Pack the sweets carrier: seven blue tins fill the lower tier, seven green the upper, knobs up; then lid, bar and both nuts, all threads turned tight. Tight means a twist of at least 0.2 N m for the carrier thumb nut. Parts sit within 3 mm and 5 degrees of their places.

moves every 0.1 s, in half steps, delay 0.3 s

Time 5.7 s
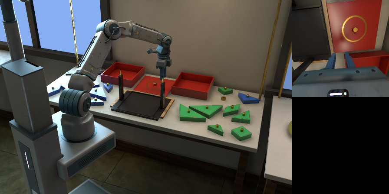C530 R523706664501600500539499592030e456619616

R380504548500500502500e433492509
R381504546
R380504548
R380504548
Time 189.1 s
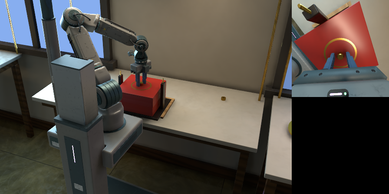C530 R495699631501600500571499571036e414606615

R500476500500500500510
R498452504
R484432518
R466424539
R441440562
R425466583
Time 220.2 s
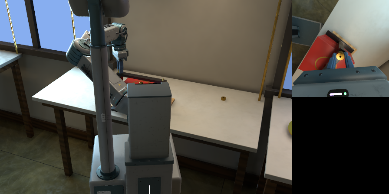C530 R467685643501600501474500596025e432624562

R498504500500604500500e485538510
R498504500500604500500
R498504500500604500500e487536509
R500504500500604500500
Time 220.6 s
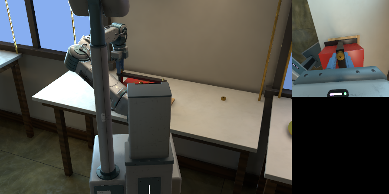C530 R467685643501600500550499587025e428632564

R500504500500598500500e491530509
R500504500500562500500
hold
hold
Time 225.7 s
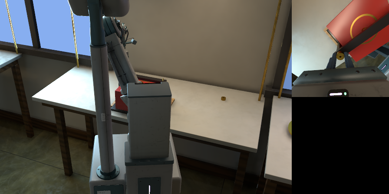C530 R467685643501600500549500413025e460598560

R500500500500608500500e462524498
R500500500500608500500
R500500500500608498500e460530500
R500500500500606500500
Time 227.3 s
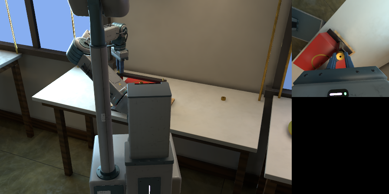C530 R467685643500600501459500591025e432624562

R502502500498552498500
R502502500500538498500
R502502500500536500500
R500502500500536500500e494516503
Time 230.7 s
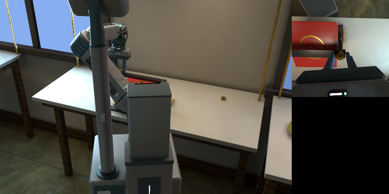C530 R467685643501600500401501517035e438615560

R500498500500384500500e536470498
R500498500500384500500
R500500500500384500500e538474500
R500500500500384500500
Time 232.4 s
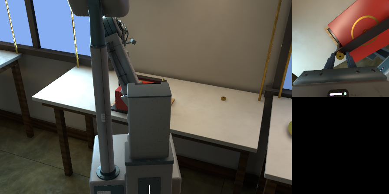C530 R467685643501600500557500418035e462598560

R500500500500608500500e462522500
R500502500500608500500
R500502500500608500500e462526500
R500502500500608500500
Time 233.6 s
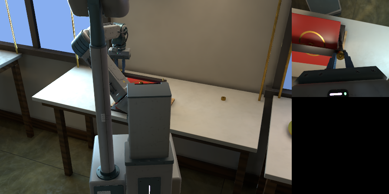C530 R467685643500600500403500524025e439614560

R500502500500608500500e473540509
R500502500500608500500
R502502500500608500500e479540510
R502502500500608500500
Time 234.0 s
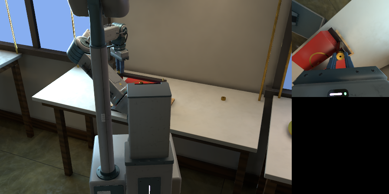C530 R467685643501600501450500586025e433622561

R502502500498608498500e483538510
R502502500498608498500
R502502500500608500500e487536511
R500502500500608500500
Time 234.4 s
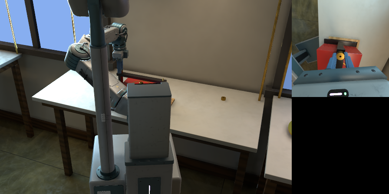C530 R467685643500600501528499596025e428630563

R500502500500608498500e489534511
R500502500500600500500
R500502500500564500500
hold
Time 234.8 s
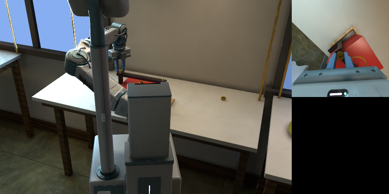C530 R467685643501600501589499545025e426637565

hold
hold
R500502500500452500510e502494498
R500502500500402500500
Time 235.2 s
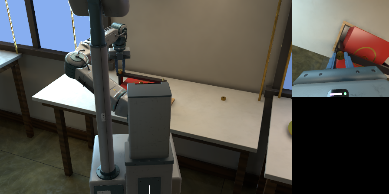C530 R467685643501600501600499509025e425640567

R502502500500382500500e509470491
R502498498500382500500
R500500500500384500500e513464489
R500498500500384500500
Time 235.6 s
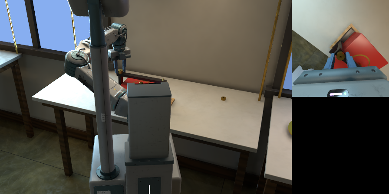C530 R467685643501600501585499552035e425638566

R500500500500382500500e517464490
R500498500500382500500
R500498500500384500500e521462492
R502498500500384500500
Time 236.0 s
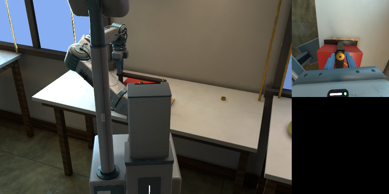C530 R467685643501600501514499599035e428630563

R500500500500382500500e525462493
R500500500500382502500
R500500500500384500500e529462493
R502498500500384500500
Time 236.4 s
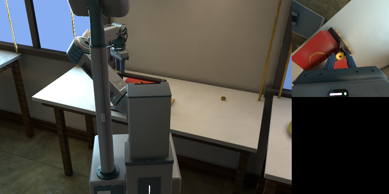C530 R467685643501600501433500574035e433622561

R500500498500384500500e533466495
R500498500500384500500
R500500500500384500500e536468498
R502498500500384500500
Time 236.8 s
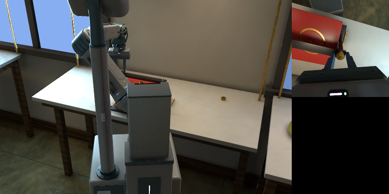C530 R467685643500600500400500495035e440613560

R500500500500382500500e538470498
R500498500500382500500
R500500500500384500500e536476500
R502498500500384500500
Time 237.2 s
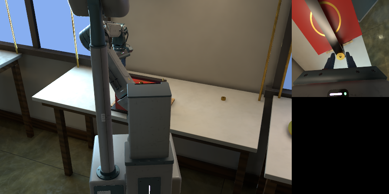C530 R467685643501600500440501420035e448606559

R500500500500384500500e536480502
R500498500500392500500
R500500500500432500500
R500500500500476500500
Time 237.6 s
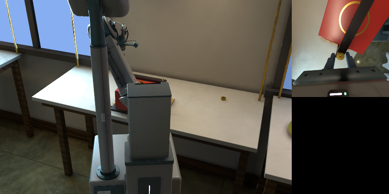C530 R467685643501600500523500403035e456601559

hold
hold
R500500498500546500480e482508498
R500500498500590500500
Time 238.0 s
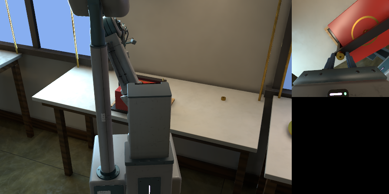C530 R467685643501600500561499421035e461598560

R500500500500606500500e464520496
R500500500500608500500
R500500500500608500500e462522498
R500500500500608500500
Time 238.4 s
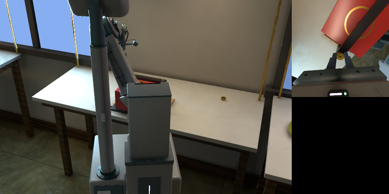C530 R467685643501600500522500403025e458599559

R500500500500608500500e460526500
R500500500500608500500
R500502500500608500500e462532502
R500502502500608500500
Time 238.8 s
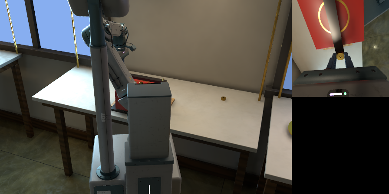C530 R467685643500600500444500417025e450604559

R500502502500608498500e465536504
R500502502500608498500
R500502502500608500500e467538505
R500502502500608500500
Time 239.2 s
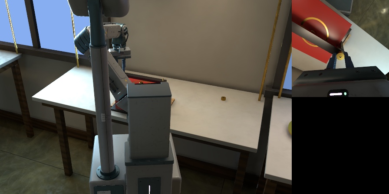C530 R467685643500600500401500483025e442610560

R500502502500608498500e469540507
R500502500500608498500
R500502500500608500500e475540509
R502502500500608500500
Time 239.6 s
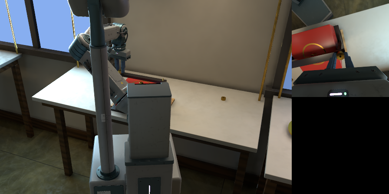C530 R467685643500600500420500560025e436618561

R502502500500608500500e479538510
R502502500500608498500
R502502500500608498500e483538510
R502502500500608500500
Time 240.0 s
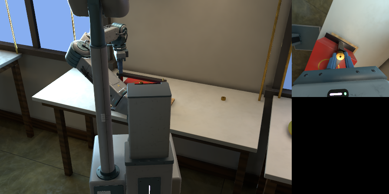C530 R467685643500600501489500599025e430626562

R502502500500608500500e487536511
R502502500500608500500
R502502500498608500500e491534511
R502502498498600500500
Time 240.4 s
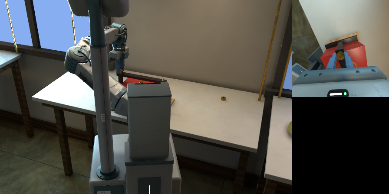C530 R467685643500600501564499577025e427634564

R500502498500562498500
R500502498500522498500
hold
hold
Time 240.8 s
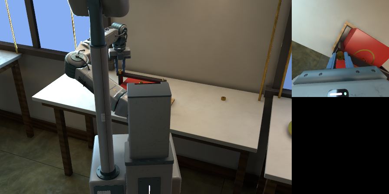C530 R467685643500600500599500513025e425640567

R500502498498450500510e504492500
R500502500498402500500
R502500500500384502500e509468491
R502498500500382502500
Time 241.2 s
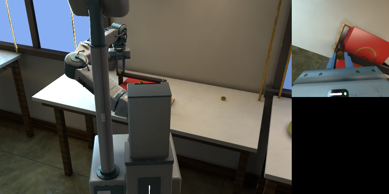C530 R467685643501600501599499513025e424641567

R500500500500382500500e513464489
R500500500500382500500
R500500500500384500500e515464488
R500498500500384500500
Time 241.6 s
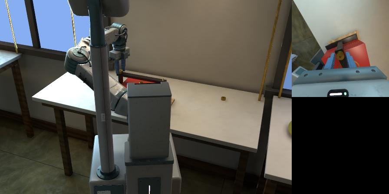C530 R467685643501600500555500584035e426635565

R500498500500384500500e519462490
R500498500500382502500
R500500500500382502500e525462493
R500500498500384500500
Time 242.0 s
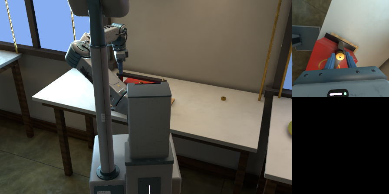C530 R467685643501600500470500596035e430627563

R500500498500384500500e527464493
R502498500500384500500
R502500502500384500500e535464496
R500500500500384500500
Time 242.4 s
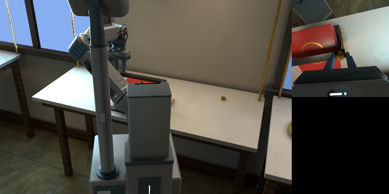C530 R467685643501600500408501538035e436618561

R500498500500382500500e537466496
R502498500500382500500
R500500500500384500500e536472498
R500500500500384500500
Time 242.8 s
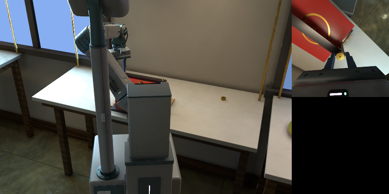C530 R467686643501600500412501453035e443610560

R500498500500384500500e538474500
R502498500500384502500
R502500500500384500500e536480502
R500500500500392500500
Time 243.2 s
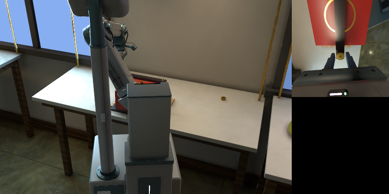C530 R467686643501600500480500402035e452603559

R498498500500432500500
R500498500500476500500
R500500498500496500500
hold
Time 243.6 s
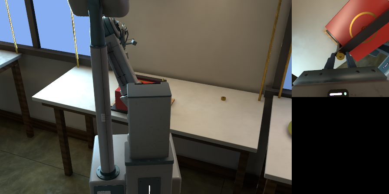C530 R467686643501600500557500418035e460599560

hold
R500500500500546500480e480508498
R500500500500590500500
R500502500500606500500e464520498
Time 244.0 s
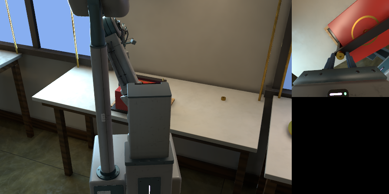C530 R467685643501600500561500421035e461598560

R502500500500608500500
R500500500500608500500e462524498
R500500500500608500500
R500500500500608500500e462528500
